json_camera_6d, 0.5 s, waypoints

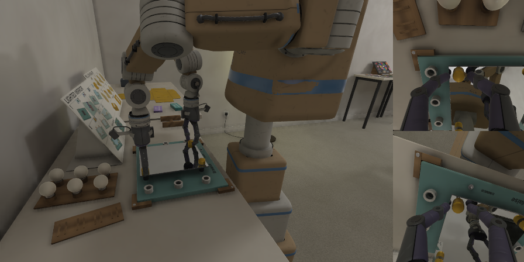R -22 38 835, -1 92 39, 51 34 -79, 31, tips 0 -24 146, 0 23 147. L -164 115 649, -1 92 40, -31 -38 87, 31, tips 0 24 146, 0 -24 147. Base. Camera 425, 1 -92 -39
{"right": {"position": [-0.022, 0.038, 0.835], "rotation": [0.862, -0.189, 0.470, 0.507, 0.343, -0.791], "gripper": 0.031, "thumb": [0.000, -0.024, 0.146], "index": [0.000, 0.023, 0.147]}, "left": {"position": [-0.164, 0.115, 0.649], "rotation": [-0.951, 0.115, -0.288, -0.310, -0.379, 0.872], "gripper": 0.031, "thumb": [0.000, 0.024, 0.146], "index": [0.000, -0.024, 0.147]}, "base": [0.000, 0.000, 0.000]}

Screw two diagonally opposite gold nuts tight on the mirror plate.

{"right": {"position": [-0.022, 0.038, 0.835], "rotation": [0.859, -0.193, 0.475, 0.512, 0.342, -0.788], "gripper": 0.022, "thumb": [0.000, -0.019, 0.146], "index": [0.000, 0.018, 0.147]}, "left": {"position": [-0.164, 0.115, 0.650], "rotation": [-0.948, 0.119, -0.294, -0.317, -0.377, 0.870], "gripper": 0.020, "thumb": [0.000, 0.018, 0.146], "index": [0.000, -0.018, 0.147]}, "base": [0.000, 0.000, 0.000]}
